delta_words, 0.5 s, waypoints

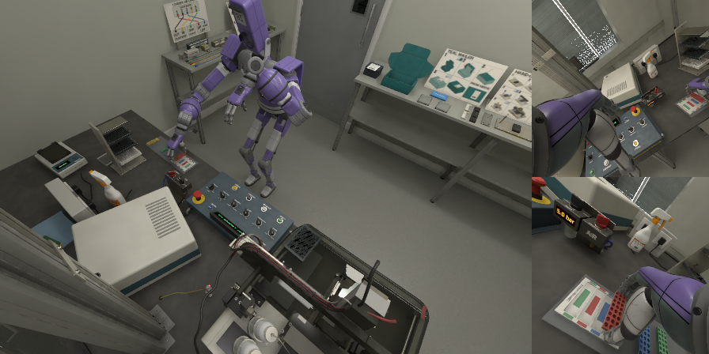R -456 1047 1022, 0 100 -1, -63 -1 -78, 68, tips 15 5 124, 24 88 125, 6 88 125, -10 43 56. L -98 677 935, 0 100 0, 64 0 76, 96, tips 15 12 123, 21 -106 124, 4 -106 125, -13 -107 122. Base. Camera 1855, 4 77 64, 100 -5 0

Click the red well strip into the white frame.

R right 30 down 13 near 24 tipaway 0 close 15t501519499i499490500m500491499r500500500 L up 1 away 1 tipaway 0 B500500500
